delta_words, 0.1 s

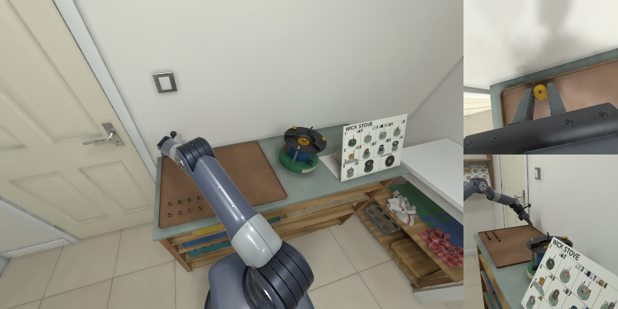R -328 698 691, -14 82 56, 97 -1 26, 25. Base. Head -16 45. Camera 747, 0 71 70, 100 0 0

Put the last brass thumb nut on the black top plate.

R right 46 up 25 near 5 tipaway 0 close 25
